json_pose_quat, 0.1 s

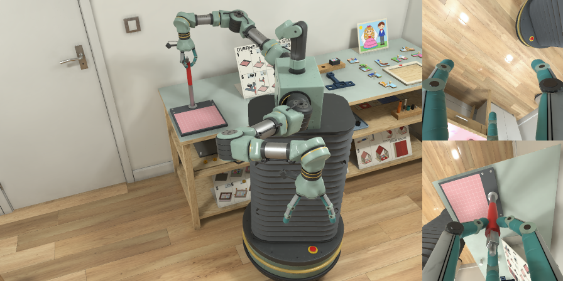R 544 -430 283, -1 0 -100, -40 -91 0, 18, tips 0 -17 145, 15 8 146, -15 9 146. L 49 607 253, 0 0 -100, 0 -100 0, 142, tips 0 82 147, 71 -41 147, -71 -41 147. Base. Camera 239 1524 1216, 9 -80 -59, -100 -6 -7
{"right": {"position": [0.544, -0.430, 0.283], "rotation": [0.001, -0.978, 0.207, 0.003], "gripper": 0.018, "thumb": [0.000, -0.017, 0.145], "index": [0.015, 0.008, 0.146], "middle": [-0.015, 0.009, 0.146]}, "left": {"position": [0.049, 0.607, 0.253], "rotation": [0.001, 1.000, 0.000, -0.001], "gripper": 0.142, "thumb": [0.000, 0.082, 0.147], "index": [0.071, -0.041, 0.147], "middle": [-0.071, -0.041, 0.147]}, "base": [0.000, 0.000, 0.000]}

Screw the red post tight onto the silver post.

{"right": {"position": [0.544, -0.430, 0.284], "rotation": [0.001, -0.894, 0.447, 0.003], "gripper": 0.003, "thumb": [0.000, 0.004, 0.133], "index": [-0.013, -0.007, 0.125], "middle": [0.012, -0.008, 0.125]}, "left": {"position": [0.049, 0.608, 0.253]}}
